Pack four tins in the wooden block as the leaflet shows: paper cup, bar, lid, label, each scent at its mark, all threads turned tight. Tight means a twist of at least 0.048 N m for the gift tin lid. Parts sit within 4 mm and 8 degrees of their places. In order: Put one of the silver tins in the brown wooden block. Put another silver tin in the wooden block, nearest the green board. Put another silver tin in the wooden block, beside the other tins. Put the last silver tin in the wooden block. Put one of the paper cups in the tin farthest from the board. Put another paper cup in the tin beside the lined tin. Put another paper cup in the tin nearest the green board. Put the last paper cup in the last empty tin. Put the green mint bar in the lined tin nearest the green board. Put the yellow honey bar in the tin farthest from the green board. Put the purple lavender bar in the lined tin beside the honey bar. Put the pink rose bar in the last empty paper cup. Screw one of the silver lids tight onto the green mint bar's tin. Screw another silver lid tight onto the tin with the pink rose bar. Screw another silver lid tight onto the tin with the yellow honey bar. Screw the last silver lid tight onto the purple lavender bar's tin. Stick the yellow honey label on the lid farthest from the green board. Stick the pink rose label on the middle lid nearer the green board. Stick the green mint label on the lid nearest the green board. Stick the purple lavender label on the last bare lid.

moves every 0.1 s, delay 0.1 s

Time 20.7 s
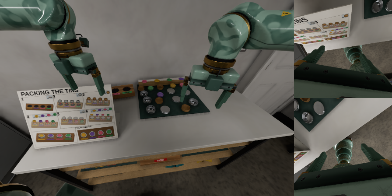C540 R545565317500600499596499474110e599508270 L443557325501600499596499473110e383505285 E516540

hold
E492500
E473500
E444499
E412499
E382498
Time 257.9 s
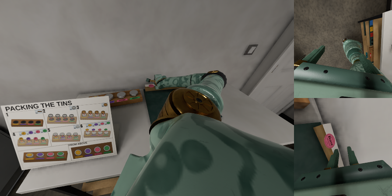C539 R514610441486547587493412546027e568555346 L399557184500600501534499594110e434506121 E430539

hold
hold
hold
hold
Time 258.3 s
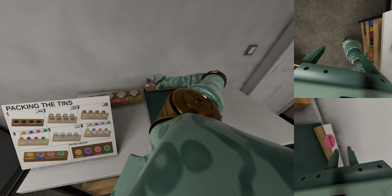C539 R514610441486547587492412546027e569555346 L399557184501600501534499594110e434506121 E430539

R495505488496500499500
R491512476492500499500
R489514472490500499500
R490513475491500499500
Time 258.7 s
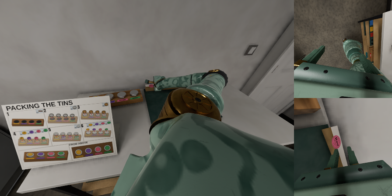C539 R512613435486553584492415552027e569554346 L399557184501600501534499594110e434506121 E430539

R493508484494500499500
hold
hold
hold
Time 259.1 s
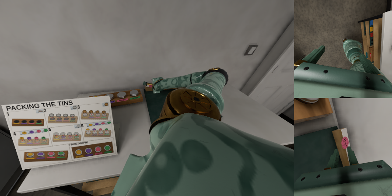C539 R510616429487559580491419558027e569552346 L399558184501600501534499594110e434506121 E430539

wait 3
R498507508
R497514517
R495514521e482505513
R496509520e485502511
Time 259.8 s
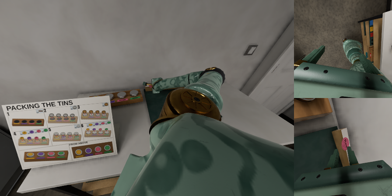C539 R509619433487559580491419558027e566553349 L399558184501600501534499594110e434506121 E430539

R498503514
R499501508
R499499504
hold
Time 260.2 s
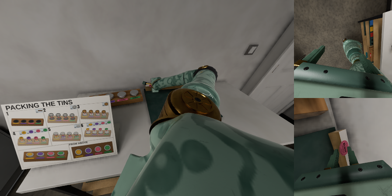C539 R508620439487559580491419558027e562552352 L399557184501600501534499594110e435505121 E430539

hold
R500499500500500500473
hold
hold
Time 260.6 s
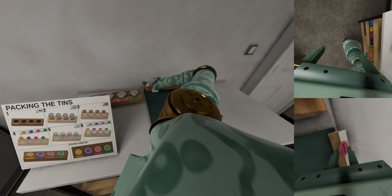C539 R508621439487559580491419558018e561552353 L399557184501600501534499594110e435506121 E430539

hold
hold
hold
R500499500501500496500
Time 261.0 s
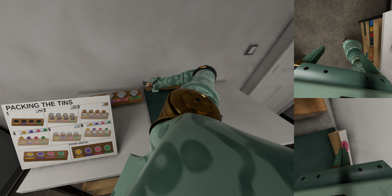C539 R508620439487559580491419558000e561552353 L399557184501600501534499594110e434505121 E430539

R500498500502500491500
R500497500502500488500e489491508
R500496500502500488500
R500496500502500490500
